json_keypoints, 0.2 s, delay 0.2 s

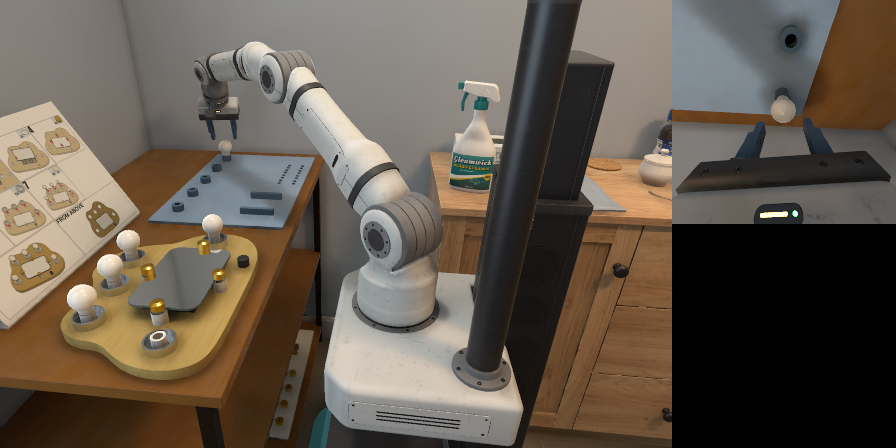R 594 -583 870, 9 -40 -91, 98 22 0, 54. Base. Camera 81 702 1261, 12 -88 -46, -99 -13 0
{"arm": {"points": [583.0, -534.7, 979.6, 558.4, -591.3, 870.3, 630.2, -575.2, 870.5]}, "base": [0.0, 0.0, 0.000]}

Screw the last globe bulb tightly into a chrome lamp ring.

{"arm": {"points": [582.5, -535.0, 947.3, 558.0, -591.6, 838.0, 629.7, -575.6, 838.3]}, "base": [0.2, 0.0, 0.000]}
